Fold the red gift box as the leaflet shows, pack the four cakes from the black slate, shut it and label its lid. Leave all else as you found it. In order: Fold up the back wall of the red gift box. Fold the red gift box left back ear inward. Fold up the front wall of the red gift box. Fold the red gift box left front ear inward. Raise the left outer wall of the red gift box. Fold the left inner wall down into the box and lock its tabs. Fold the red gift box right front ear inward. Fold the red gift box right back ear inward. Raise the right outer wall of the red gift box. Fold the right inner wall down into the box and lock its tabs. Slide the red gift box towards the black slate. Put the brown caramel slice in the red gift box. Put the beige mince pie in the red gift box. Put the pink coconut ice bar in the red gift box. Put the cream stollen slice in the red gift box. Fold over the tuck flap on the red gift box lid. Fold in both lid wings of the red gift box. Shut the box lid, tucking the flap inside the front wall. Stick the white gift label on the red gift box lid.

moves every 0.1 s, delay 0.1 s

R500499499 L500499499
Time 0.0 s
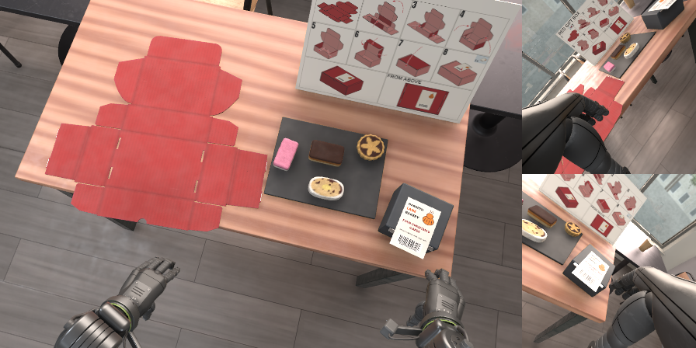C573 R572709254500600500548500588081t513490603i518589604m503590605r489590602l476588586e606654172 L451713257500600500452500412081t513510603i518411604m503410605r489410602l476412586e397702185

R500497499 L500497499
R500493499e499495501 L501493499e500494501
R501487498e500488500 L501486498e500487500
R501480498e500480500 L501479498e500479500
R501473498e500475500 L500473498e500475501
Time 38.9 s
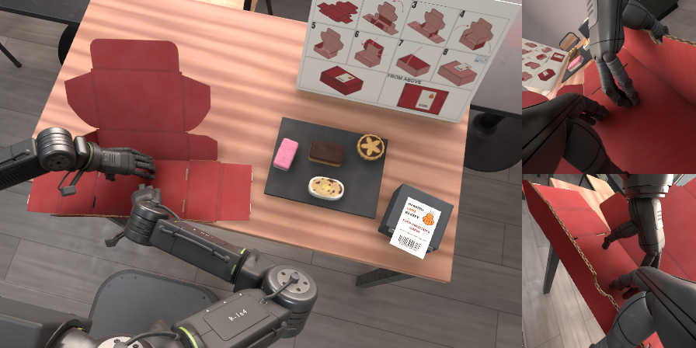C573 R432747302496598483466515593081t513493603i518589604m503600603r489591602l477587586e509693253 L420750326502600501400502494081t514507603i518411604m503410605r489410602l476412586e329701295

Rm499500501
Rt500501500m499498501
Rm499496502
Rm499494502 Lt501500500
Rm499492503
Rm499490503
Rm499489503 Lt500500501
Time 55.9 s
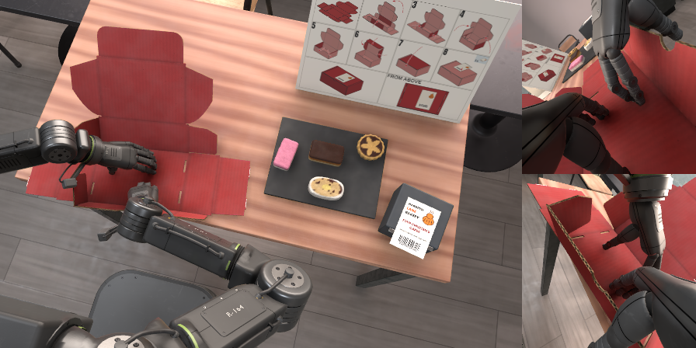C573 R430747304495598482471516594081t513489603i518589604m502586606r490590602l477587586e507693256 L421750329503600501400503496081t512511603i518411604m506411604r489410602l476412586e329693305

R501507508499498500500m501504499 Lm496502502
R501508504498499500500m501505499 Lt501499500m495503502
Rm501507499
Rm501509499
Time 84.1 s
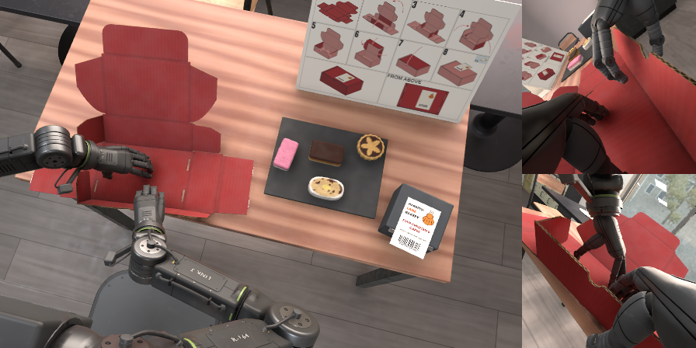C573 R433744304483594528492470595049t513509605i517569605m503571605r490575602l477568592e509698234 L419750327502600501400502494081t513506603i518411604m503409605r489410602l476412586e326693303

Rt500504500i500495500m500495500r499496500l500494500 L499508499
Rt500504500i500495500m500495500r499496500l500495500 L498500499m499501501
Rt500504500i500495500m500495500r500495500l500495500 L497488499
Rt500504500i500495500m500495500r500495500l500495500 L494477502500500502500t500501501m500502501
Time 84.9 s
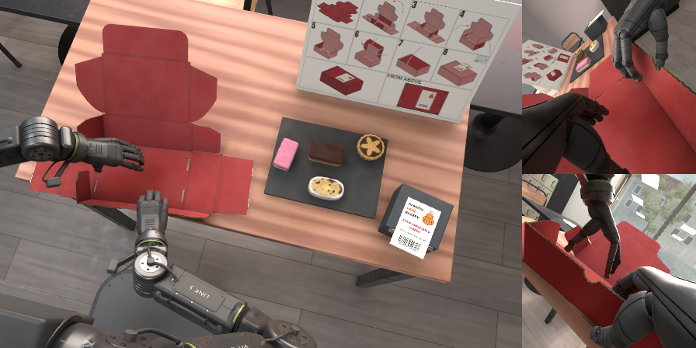C573 R433744304482591537497461592028t513518605i517557605m504559605r489564603l477555592e508700230 L414739330505600503401505490081t513510603i518411604m503411606r489410602l476412586e319688303

Rt500505500i500495500m500495500r500494500l500495500 L461484508508486484500
Rt500505500i500495500m500495500r500494500l500495500 L458487496510483481500
Rt500505500i500495500m500495500r500494500l500495500 L458489486511481479500
Rt500505500i500495500m500495500r500494500l500495500 L461492478512480478500
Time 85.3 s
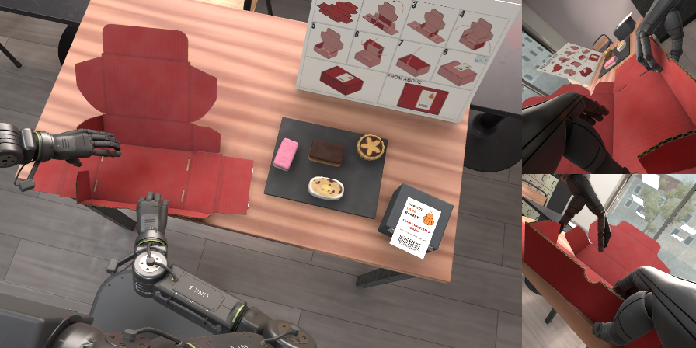C573 R433744304482591537497462592016t513524605i517551605m504553605r489556603l477549592e508700230 L401735332523596515407526473081t513511603i518411604m503411605r489410602l476412586e302685290

Rt500505500i500495500m500495500r500494500l500495500 L465494473512481477500
Rt500505500i500495500m500495500r500494500 L467497469511481477500
Rt500506500i500494500m500495500r500494500 L466500467511481478500
Rt500506500i500494500m500495500r500494500 L464503465511480479500
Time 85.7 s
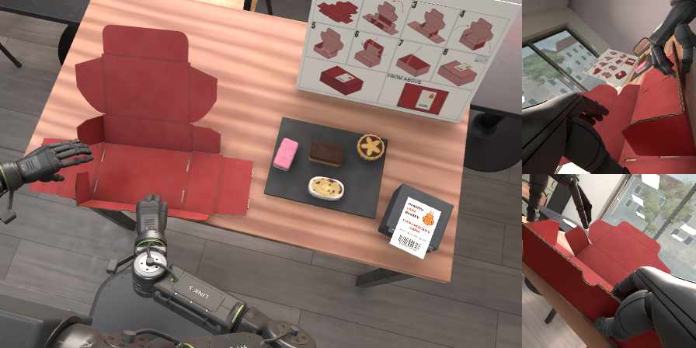C573 R433744304482591537497462592005t513530605i517546606m504547605r489549603l477544592e508700230 L391732323542584533425553460081t513511603i518411604m503411605r489410602l476412586e293689263

Rt500506500m500495500r500494499 L463506465511480481500
Rt500507498i500495498m500499499r500492499l500497500 L463509464510481483500
Rt502518493i499490496m500498498 L464510465509483484500
Rt503528486i499485493m500496497 L465511465508486487500
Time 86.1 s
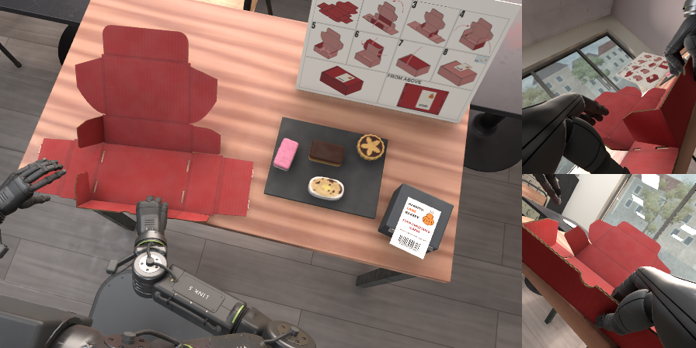C573 R433744304482591537497462592000t513531605i518543606m504544604r489541602l477542592e508700230 L379733313550570551448572454081t513510603i518411604m503411605r489410602l476412586e299692230

Rt504530484i498484492m500495497 L466512466506489490500e518489447
R500499501496500501500t504531484i499483492m500494498r501496498l500498500 L467513468504493494500
R501499504491499501500t504530484i500482491r501495498 L467513471502496496500
R502498506485499502500t503529485l500499500e506492522 L473511478
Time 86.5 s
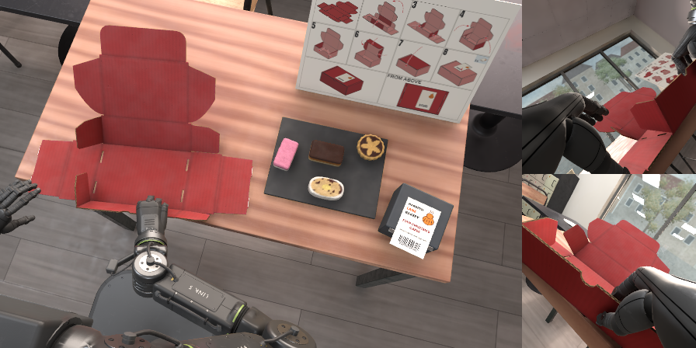C573 R433744304481592534497465594000t513533605i518543606m503543604r489541602l477540592e508700231 L368737303551562560460579453081t513510603i518411604m503411605r489410602l476412586e302687216

R502499507482499502500m501494497e506491526 L483507487
R502499508481499502500e505490528
R502499508481499501500
R502499508481499501500
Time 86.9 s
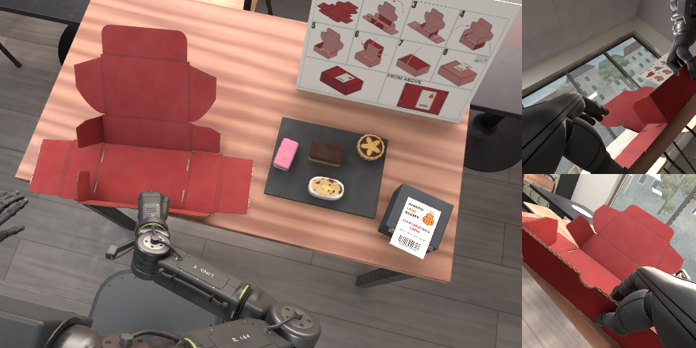C573 R434744306479597514496485599000t513533605i518543606m503542604r489540602l477540592e510697240 L364739300551561560461579453081t513510603i518411604m503411605r489410602l476412586e301685214

R501499507481499502500
R501500506485499502500
R500503503
R500504501496500501500
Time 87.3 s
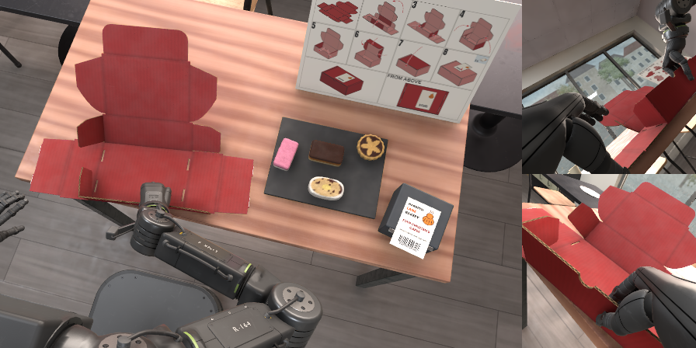C573 R434743307477597497495502600000t513533605i518543606m503542604r489540602l477540592e510694246 L364739300551561560461579453081t513511603i518411604m503411605r489410602l476412586e301685214

R500504499498500500500
hold
L500500500
hold
hold
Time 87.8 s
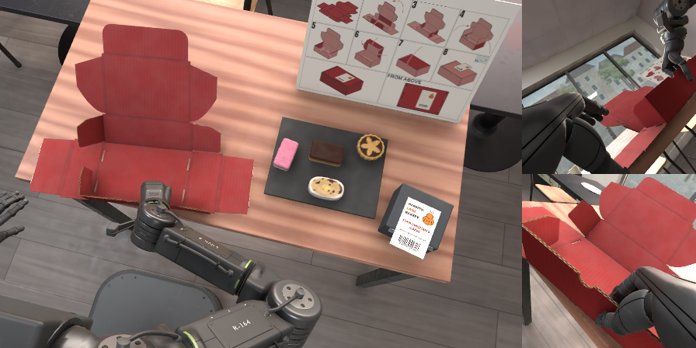C573 R434744308477597496495503600000t513533605i518543606m503542604r489540602l477540592e510694247 L364739300551561560461579453081t513510603i518411604m503411605r489410602l476412586e301685214

L498523502500501500500
L496547504500502500500
L494566504
L494570503500502501500
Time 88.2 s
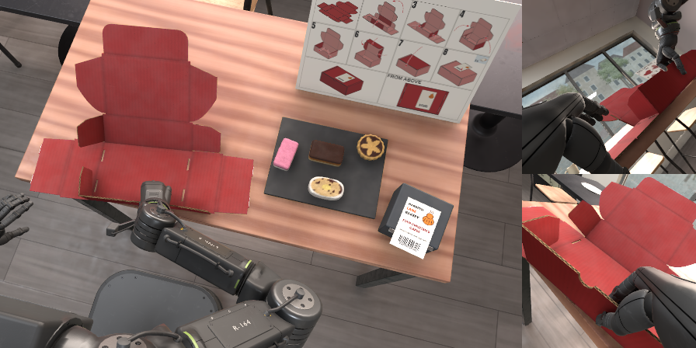C573 R434744307477597496495503600000t513533605i518543606m503542604r489540602l477540592e510694247 L363751300552561560460579454081t513510603i518411604m503411605r489410602l476412586e304692219

L494559507499502501500
L496543512499504501500
L496525520499505501500
L497510524499507501500
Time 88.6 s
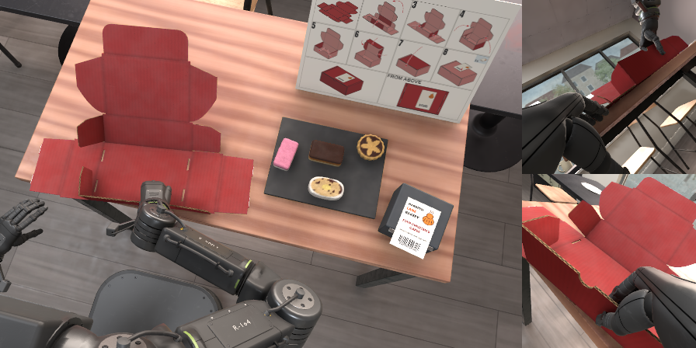C573 R434744307477597496495503600000t513533605i518543606m503542604r489540602l477540592e510694247 L361767304554561558459579455081t513510603i518411604m503411605r489410602l476412586e309701229

L496495523500508500500
L496482518501508499500
L496472512502508498500
L498466509502509498500
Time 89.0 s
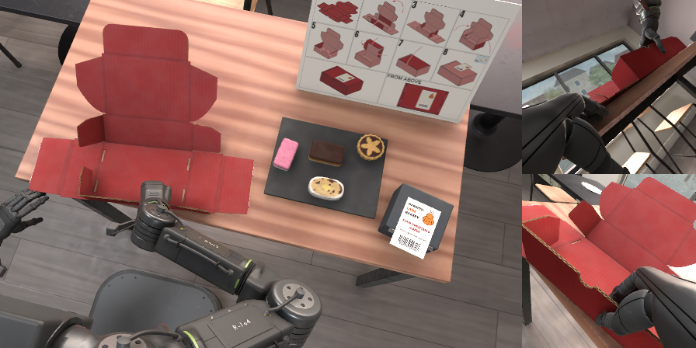C573 R434744308477597496495503600000t513533605i518543606m503542604r489540602l477540592e510694247 L360763310560560553455580460081t513510603i518411604m503411605r490410602l476412586e304700236

L501464509502510497500
Rt502530484i498482492r501496498 L505464511502510497500
L510465511502509497500
L514466511502507498500m500499500
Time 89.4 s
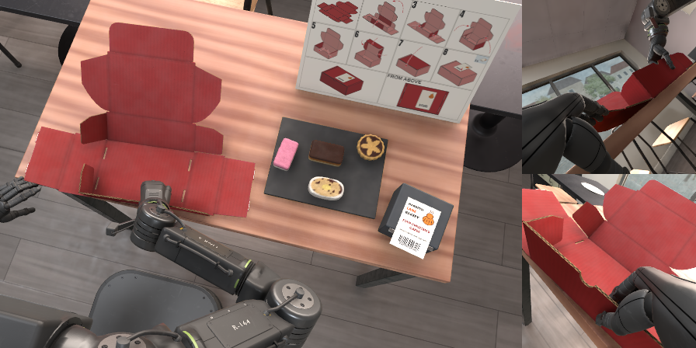C573 R434744308477597496495503600000t514533605i518544606m503542604r489539602l477540592e510694247 L361752314567557548453582467081t513510603i518411604m503412606r490410602l476412586e297694241

L518468511502508498500m500498500
L520470512502510497500m500497499
L522472515502514496500m500496499
L524475517502516496500
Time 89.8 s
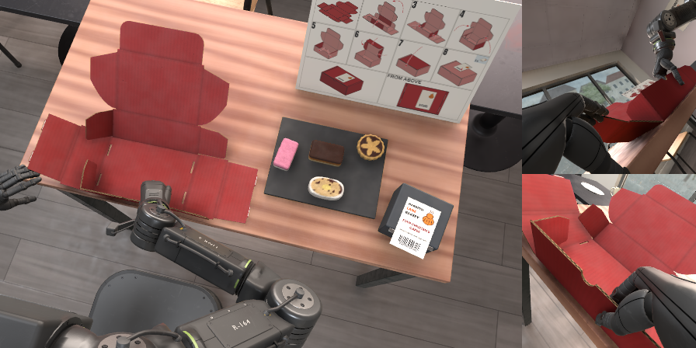C573 R434744308477597496495503600000t514533605i518544606m503541603r489538601l477540592e510694247 L368741317573554541453584473081t513510603i518411604m504412605r490410602l476412586e294691247

L526478518502516496500m500496499
L529480517502515496500
L531483517500512495500m499496499
Rt500530484m500496498r501500500 L532486516496509494500
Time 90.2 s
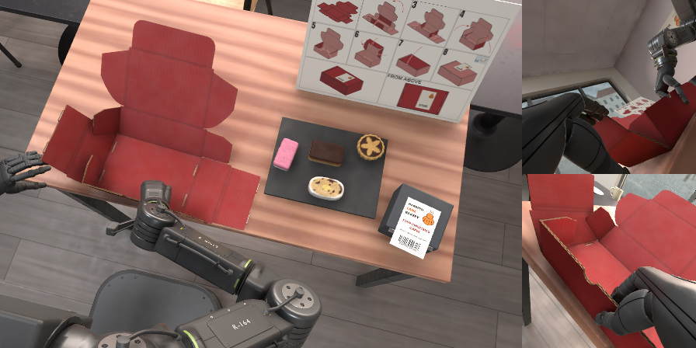C573 R434744308477597496496503600000t515533605i518544606m504541603r490537601l477540592e510694247 L377735323582550528453587483081t513510603i518411604m503410605r490410602l476412586e295693259

L532491518489501492500
L530494519482494490500m500498500
L524498519476487487500m501498500
Rt497528485m501498499 L517501518473483485500
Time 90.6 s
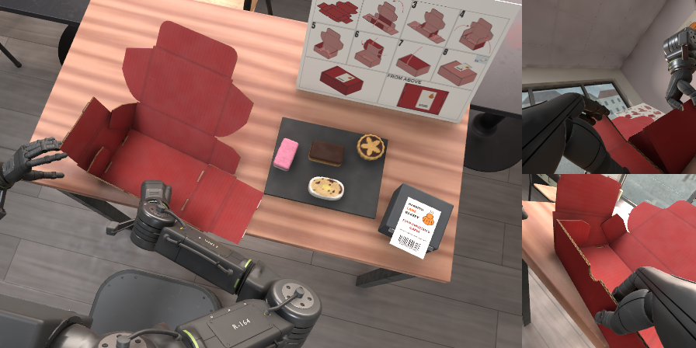C573 R434744308477597496496503600000t516534604i517546607m503540603r491537601l477540592e510694247 L387732329587545523464587467081t513510603i519412605m502408605r490410602l476412586e301698263

L508504517471481483500i498498499m501500501
L500505515470480482500i498497499
R500503498 L494507515469479483500m501501501
Rt494527485m500498499 L493509516469480484500
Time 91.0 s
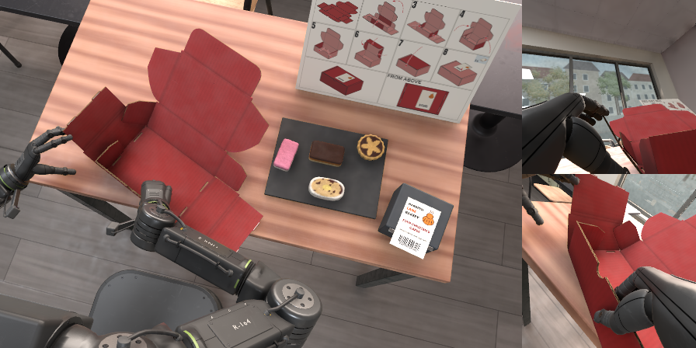C573 R434744308477597496496503600000t517534604i517546607m504539602r491537601l477540592e510694247 L389733335589536528491574434081t513510603i518411604m503409606r490410602l476412586e307704256

L493512519467481487500
L495515522466484489500
L497518524465487492500m502500499
Rt492527485 L499519526465492494500
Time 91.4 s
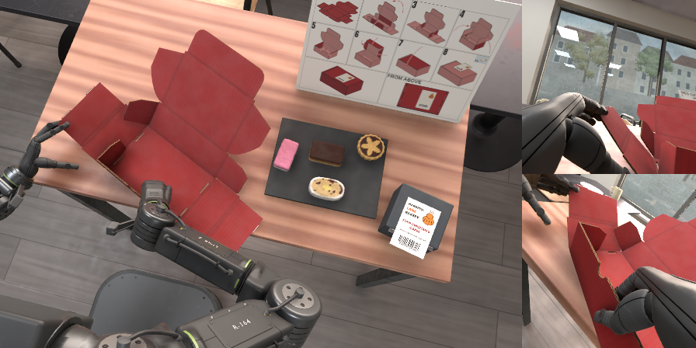C573 R434744308477597496496503600000t517534604i517546607m504538602r491537601l477540592e510694247 L387738342588535531514544411081t513510603i517410604m503410606r490410602l476412586e312708252

L502518525468499498500
L506515523473507500500
L511512518481517503500i499500500
L513509514488525504500
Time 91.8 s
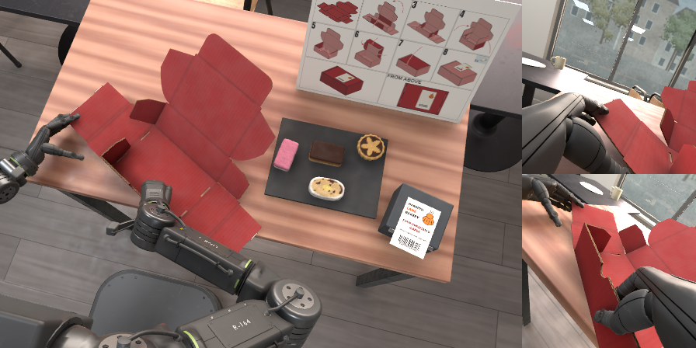C573 R434744308477597496496503600000t517534604i517547607m504537602r491537601l477540592e510694247 L390743350590541514510513401081t513510603i519408603m503408604r490410602l476412586e308703267

L512507511494531505500i497502501m502502501e488438598
Rt490527485i499478490 L509506509497534506500i496503501m502505501e505443586
L506504504498527506500i496504501m502505502
L503502500498517505500i495505502m502505502
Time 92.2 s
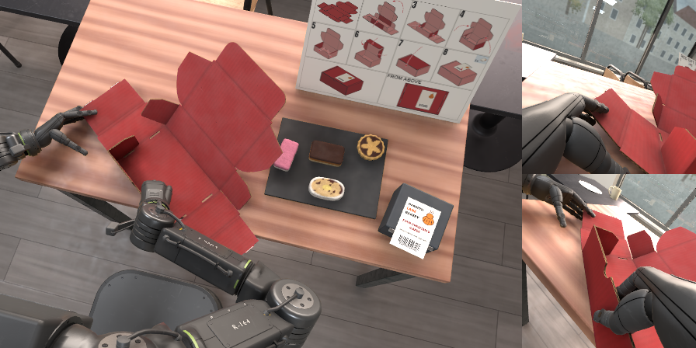C573 R435744308478598497497503600000t518534604i516548607m504537602r491537601l477540592e510694247 L393745353588545482476508403081t513510603i520408603m503408604r490410602l476412586e307686295

Rt488527486 Lm502505502
hold
Li495504501m503504501
Li495504501
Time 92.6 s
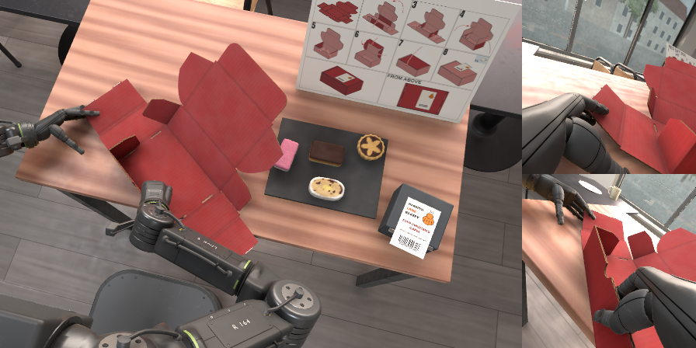C573 R435744308479598497497503600000t518534604i517548607m504537602r491537601l477540592e510695246 L393745353585547477471506405081t513510603i519410604m503411605r490410602l476412586e308683298

Li495505501
R498500498
R498499497 L503501494500500500500
R497499495 L499500490500498500500
